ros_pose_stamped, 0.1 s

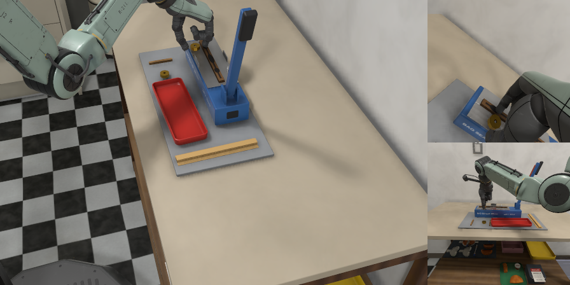R 574 368 100, 1 0 -100, 100 -4 1, 21, tips 20 28 148, 20 85 150, 8 53 89, -13 48 80. Camera 263 -754 838, 22 69 -69, 95 -31 -1
pose: {position: {x: 0.5737, y: 0.3681, z: 0.1001}, orientation: {x: 0.721, y: 0.693, z: 0.003, w: 0.003}}
gripper: {position: 0.0213}
thumb: {thumb_x: 0.0197, thumb_y: 0.0282, thumb_z: 0.1484}
index: {index_x: 0.0200, index_y: 0.0846, index_z: 0.1503}
middle: {middle_x: 0.0075, middle_y: 0.0526, middle_z: 0.0893}
ring: {ring_x: -0.0132, ring_y: 0.0482, ring_z: 0.0799}

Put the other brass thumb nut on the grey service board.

pose: {position: {x: 0.5744, y: 0.3668, z: 0.0984}, orientation: {x: 0.721, y: 0.692, z: 0.008, w: 0.006}}
gripper: {position: 0.0093}
thumb: {thumb_x: 0.0198, thumb_y: 0.0382, thumb_z: 0.1485}
index: {index_x: 0.0210, index_y: 0.0786, index_z: 0.1503}
middle: {middle_x: 0.0074, middle_y: 0.0528, middle_z: 0.0895}
